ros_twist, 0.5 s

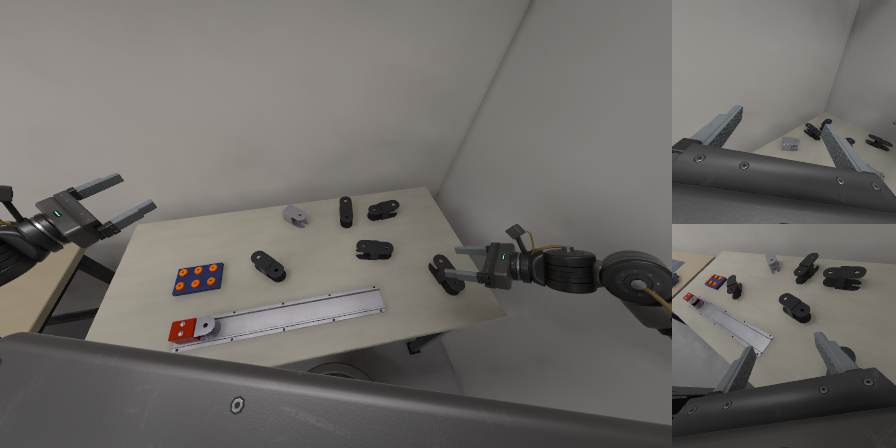R 448 -271 219, 34 73 -60, 86 -49 -11, 82. L 415 480 414, 89 -45 -8, -46 -88 -11, 110. Base. Camera 125 9 746, 61 7 -79, 12 -99 0

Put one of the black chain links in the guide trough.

right_twist: {linear: {x: 0.036, y: -0.064, z: -0.120}, angular: {x: -0.40, y: 0.19, z: -0.54}}
right_gripper: {position: 0.082}
left_twist: {linear: {x: 0.000, y: 0.000, z: 0.000}, angular: {x: 0.00, y: 0.00, z: 0.00}}
left_gripper: {position: 0.110}
cmd_vel: {linear: {x: 0.000, y: 0.000}, angular: {z: 0.000}}
